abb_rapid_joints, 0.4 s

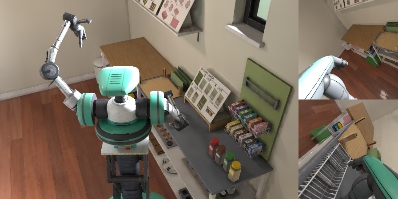R joints 23 29 -22 82 22 -56 -13, 572 -293 120, 12 -32 -94, 92 40 -2, 95, tips 15 -8 124, 21 101 126, 4 102 125, -12 102 122, -28 100 104. L joints -6 141 48 74 125 -92 23, 393 268 793, 0 0 -100, -100 0 0, 96, tips 15 12 123, 21 -106 124, 4 -106 125, -13 -107 122, -28 -104 102. Torso joints 435. Base. Camera -1250 -210 1543, 80 3 -60, 1 -100 -4
T_ROB_R: MoveAbsJ [22.8,28.9,-21.7,81.8,21.8,-55.8,-12.5], vmax, fine, tool0;
T_ROB_R: g_MoveTo 95.1;
T_ROB_R: Set_thumb [15.3,-8.3,124.0];
T_ROB_R: Set_index [21.0,101.3,125.7];
T_ROB_R: Set_middle [3.7,102.3,125.3];
T_ROB_R: Set_ring [-12.4,102.3,121.7];
T_ROB_R: Set_little [-28.0,100.3,104.5];
T_ROB_L: MoveAbsJ [-6.2,141.3,47.7,74.3,125.4,-92.0,22.8], vmax, fine, tool0;
T_ROB_L: g_MoveTo 96.0;
T_ROB_L: Set_thumb [15.0,12.0,123.1];
T_ROB_L: Set_index [21.1,-105.7,124.2];
T_ROB_L: Set_middle [4.0,-106.2,125.3];
T_ROB_L: Set_ring [-12.6,-106.9,121.5];
T_ROB_L: Set_little [-28.2,-104.4,102.2];
Set_torso [435.1];
Set_base [0.0,0.0,0.0];

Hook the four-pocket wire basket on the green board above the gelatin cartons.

T_ROB_R: MoveAbsJ [27.8,22.2,-24.7,71.1,17.4,-50.5,-11.7], vmax, fine, tool0;
T_ROB_R: g_MoveTo 95.0;
T_ROB_R: Set_index [21.1,102.1,125.4];
T_ROB_R: Set_middle [3.7,103.0,125.9];
T_ROB_R: Set_little [-28.3,101.6,103.8];
T_ROB_L: MoveAbsJ [-6.2,141.3,47.8,74.4,125.4,-92.0,22.9], vmax, fine, tool0;
Set_base [0.1,0.0,0.0];
